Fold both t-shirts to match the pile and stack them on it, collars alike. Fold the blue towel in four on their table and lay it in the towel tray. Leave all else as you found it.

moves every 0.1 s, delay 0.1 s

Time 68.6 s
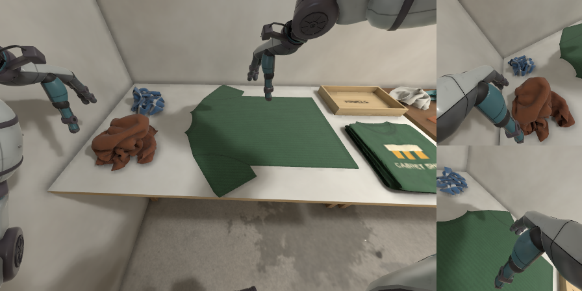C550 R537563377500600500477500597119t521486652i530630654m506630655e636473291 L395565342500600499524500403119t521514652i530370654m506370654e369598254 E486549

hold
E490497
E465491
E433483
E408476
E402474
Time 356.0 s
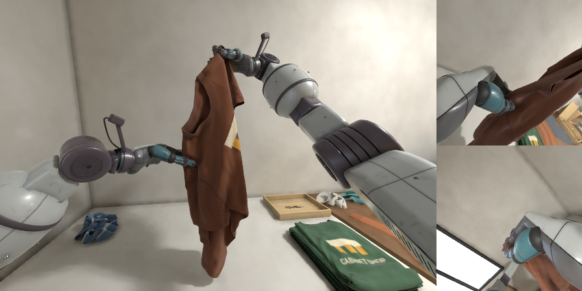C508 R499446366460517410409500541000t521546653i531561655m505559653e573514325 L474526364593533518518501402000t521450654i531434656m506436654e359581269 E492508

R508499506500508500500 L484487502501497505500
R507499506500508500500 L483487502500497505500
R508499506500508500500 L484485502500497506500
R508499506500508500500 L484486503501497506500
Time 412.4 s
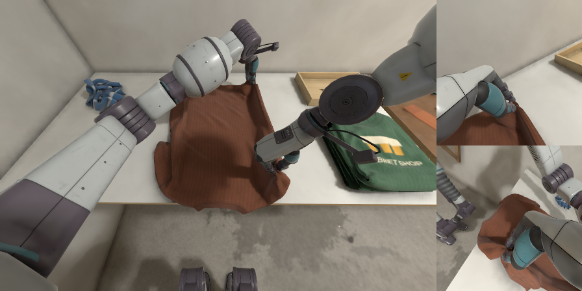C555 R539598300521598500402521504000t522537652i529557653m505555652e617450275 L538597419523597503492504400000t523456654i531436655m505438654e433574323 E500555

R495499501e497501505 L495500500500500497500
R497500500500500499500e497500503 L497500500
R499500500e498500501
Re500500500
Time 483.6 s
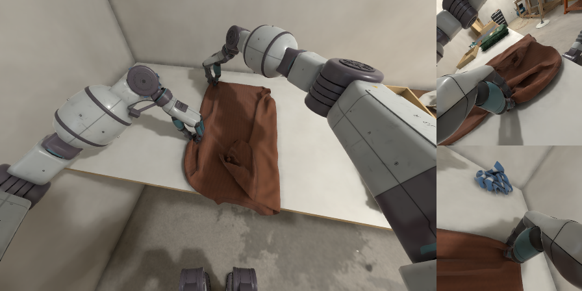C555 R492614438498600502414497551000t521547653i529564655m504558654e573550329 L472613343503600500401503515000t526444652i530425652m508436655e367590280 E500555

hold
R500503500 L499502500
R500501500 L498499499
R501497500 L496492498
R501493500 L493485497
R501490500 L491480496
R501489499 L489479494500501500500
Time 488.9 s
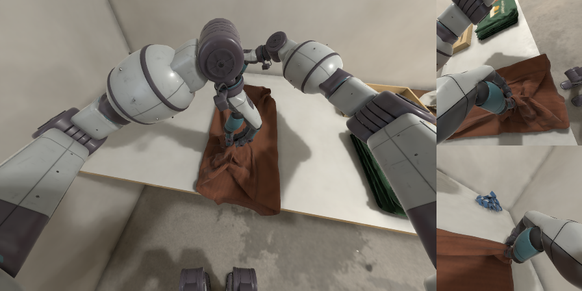C555 R515603433464592517417460540000t521547653i529564655m504558654e604564315 L510590320465594495407465487000t526444652i530425652m508436656e402575315 E500555

R508505499501498504500 L517518497500496503500
R507507499501499503500 L516519496499496502500
R505505499501499503500 L514518497500497502500
R504505499501499502500 L511516498500497502500
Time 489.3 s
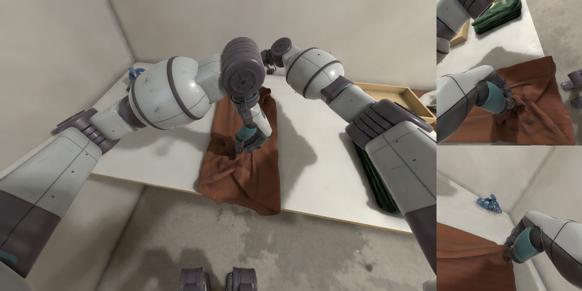C555 R519606432459589519419455537000t521547653i529564655m504558654e605569312 L517598318461592491410460482000t526444652i530425652m508436656e411578316 E500555

R503504499501499502500 L508512499
R503503500 L506510499500499501500
R502503499500500501500 L504506499500499501500
L503504499
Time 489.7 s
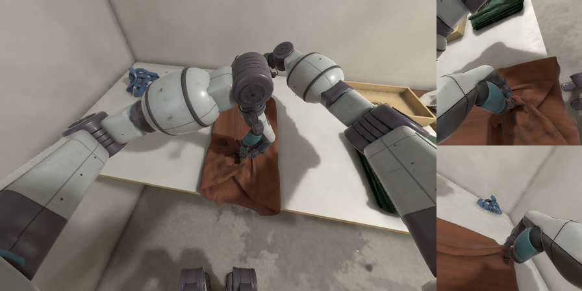C555 R520607432456588519420452535000t521547653i529564655m504558654e606571311 L521603317459591491412458480000t526444652i530425652m508436656e414580317 E500555

hold
R500500500
hold
hold
hold
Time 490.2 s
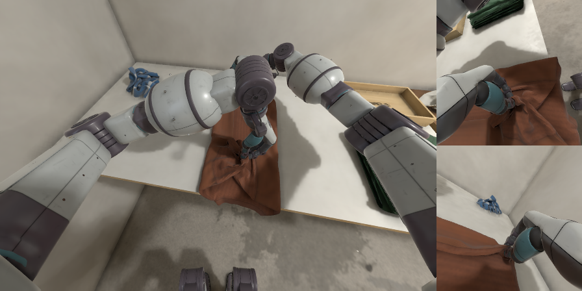C555 R520608432456588519420452536000t521547653i529564655m504558654e606571311 L521604317459591490412458479000t526444652i530425652m508436656e414580317 E500555

hold
R503500500 L501502500
R505501500e503498499 L502504500
R507501500e503498499 L503506499
R506501500e502499499 L503505499
Re501500499 L502503500
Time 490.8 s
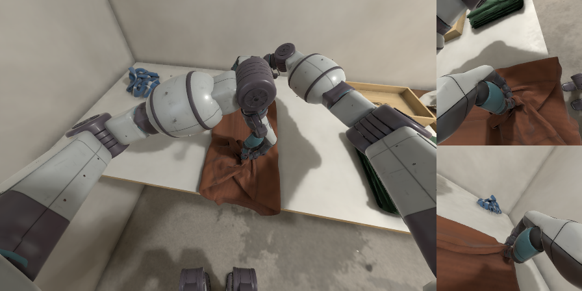C555 R522608432456588519420452536000t521547653i529564655m504558654e607570311 L522605317459591490412458479000t526444652i530425652m508436656e415581316 E500555

R501501500
L500501500
hold
hold
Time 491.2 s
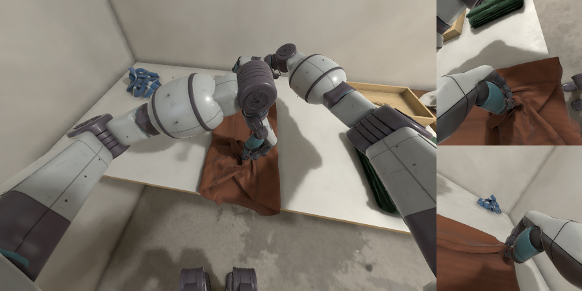C555 R523608432456588519420452536000t521547653i529564655m504558654e607571311 L522606317459591490412458479000t526444652i530425652m508436656e415581316 E500555

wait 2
Rt504534485i499475489m503492495 Lt500472486m499514493
Rt502519491i500490495m502503498 Lt498487493i499505498m498503496
Rt500493499i500515501m500517501 Lt496515500i499491501m498482500
Rt499476500i500528500m500529501 Lt496532502i500482503m498476500
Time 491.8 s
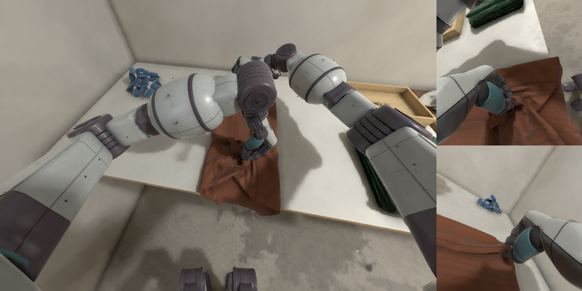C555 R523608432456588519420452536000t522547652i530566655m506564653e607571311 L522606317459591490412458479000t525445651i530423652m507433654e415582316 E500555

Rt500471501i500527500m500526501 Lt496536502i500481502m499471500
Rt500479501i500519499m501517500 Lt499524501i500488501m499483499
Rt500493500m500510500 Lt500509500i500496500
Ri500502499 Lt500501500m500499500
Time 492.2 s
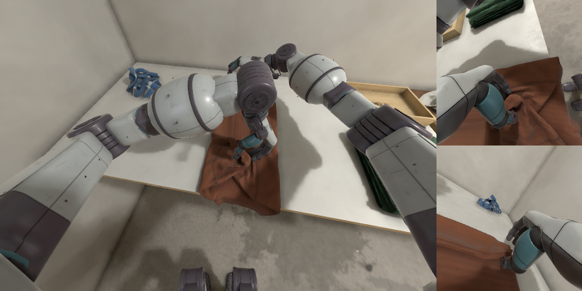C555 R523608432456588519420452536050t521521653i530593655m506590654e607571311 L522606317459591490412458479052t521478653i530405654m506406654e415582316 E500555

Rm500503500 Li500501500
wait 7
L500499500
R501498500 L501497500
R502494499 L503494500
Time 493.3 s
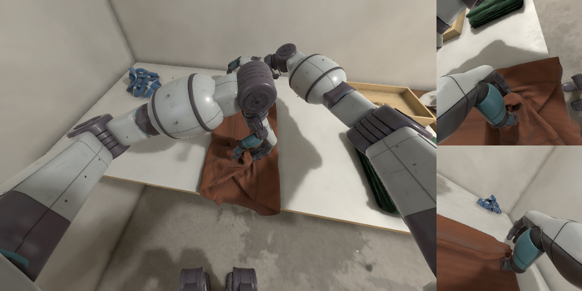C555 R523608432456588519420452536053t521521653i530594654m506594655e607570311 L522606317459591490412458479052t521478653i530406654m506406654e415581316 E500555

R504488498 L505490500e502483509
R506483497 L507485500e502472514
R510476496 L509477502e507473514
R513473495500501500500 L510474504500499499500e510481510
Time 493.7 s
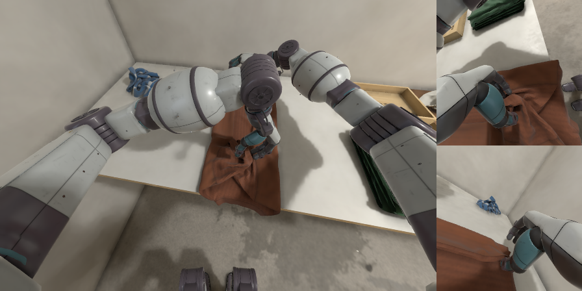C555 R525603431456588519420452536053t521521653i530594654m506594655e610568310 L525601317459591490412458479052t521478653i530406654m506406654e417573321 E500555

R514475494499505498500 L506473509501496498500
R515482492497509496500 L500476513502492496500
R515485491496512496500 L494477520502490495500
R515486491496513496500e529475487 L491479526502489494500
